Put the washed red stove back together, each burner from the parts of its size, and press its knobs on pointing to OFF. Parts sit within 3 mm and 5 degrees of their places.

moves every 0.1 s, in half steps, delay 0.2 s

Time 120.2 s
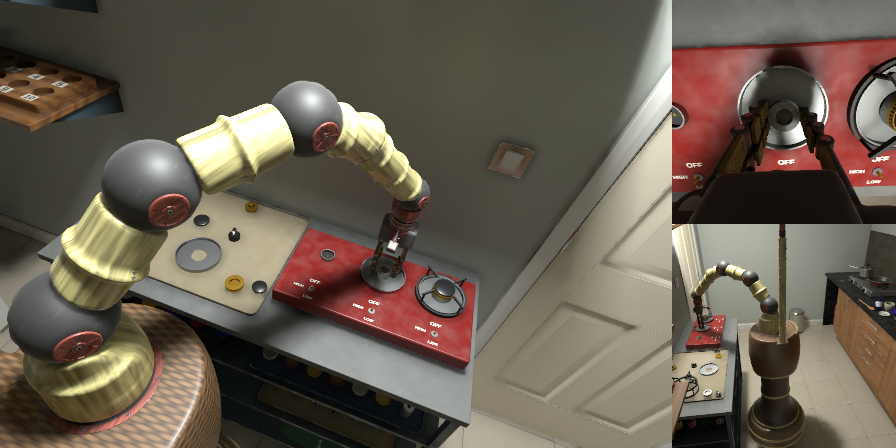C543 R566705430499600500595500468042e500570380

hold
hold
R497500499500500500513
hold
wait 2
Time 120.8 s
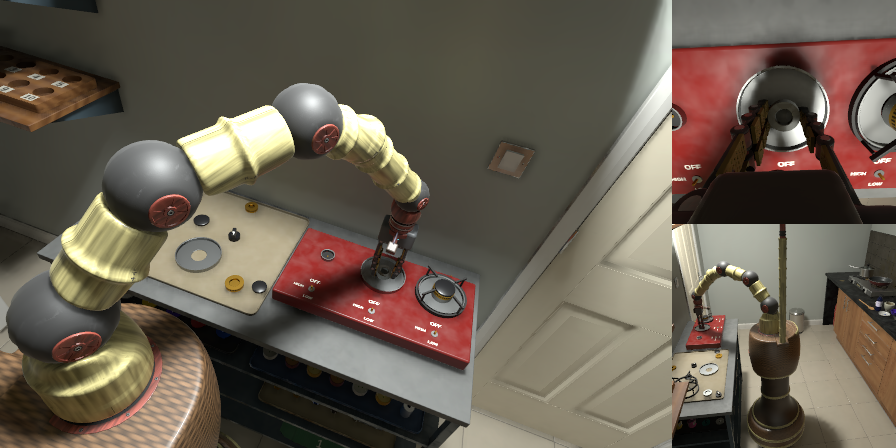C543 R566706430499600500595501468042e500571381

hold
hold
hold
hold
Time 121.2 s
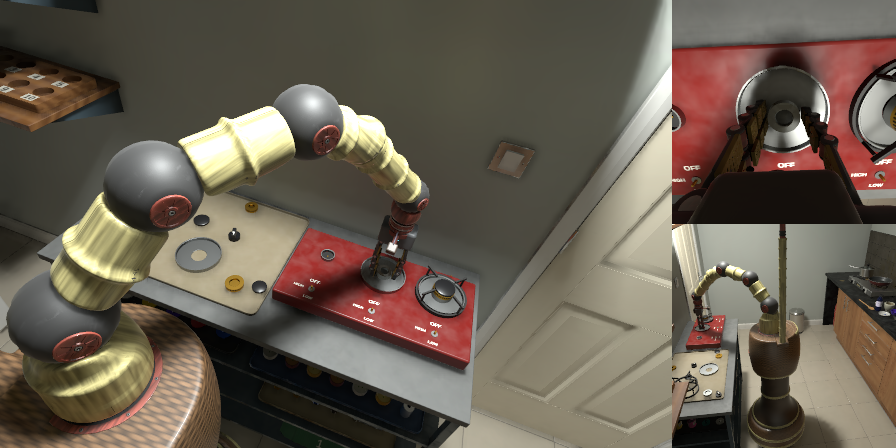C543 R566707430499600500595501468052e500571381

R496484497
R497470499
R493448504501500497504
R479428511
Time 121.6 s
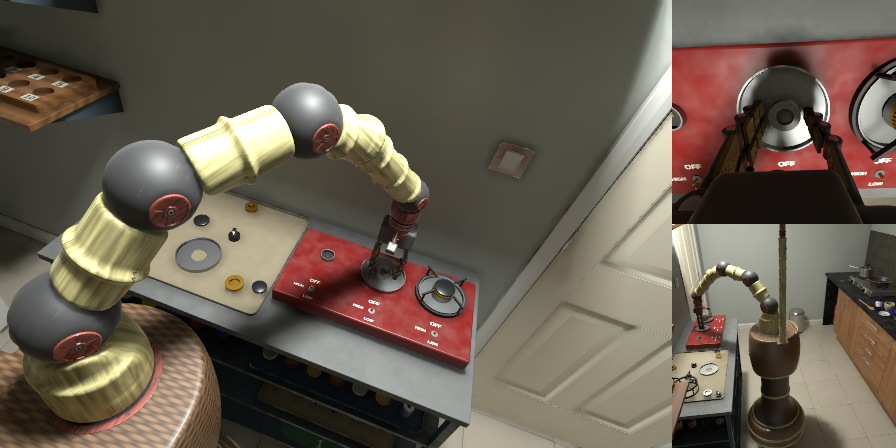C543 R566705430499600500595501468055e500571380

R454430525500500500500
R430454544
R413486558
R408502562
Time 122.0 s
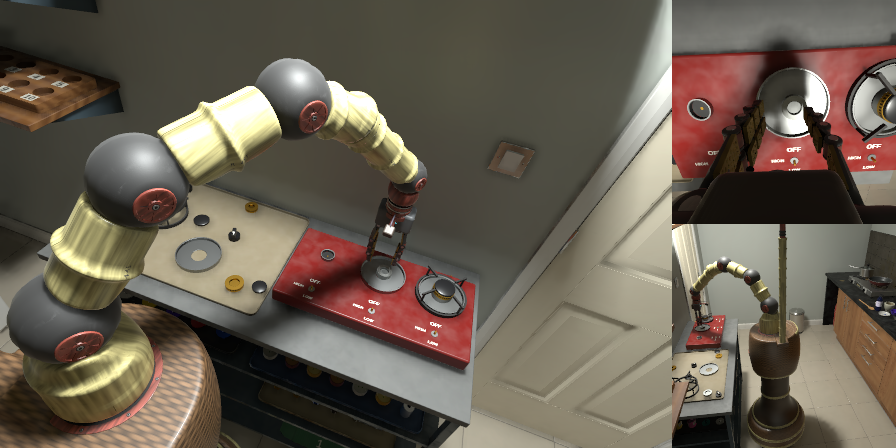C543 R561693433500600500595500468055e494562379

R405508561
R406510558
R406510558
R404510559
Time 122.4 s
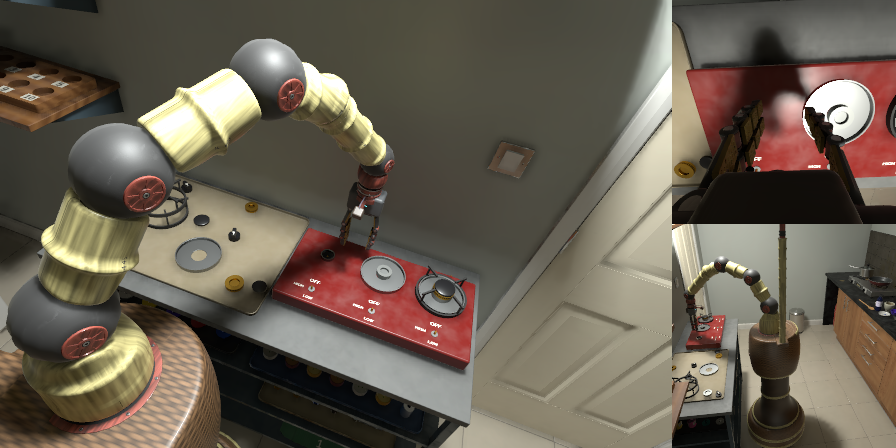C543 R542694446500600500595499468059e485559385

R405510561
R406510563
R407510560
R407510560
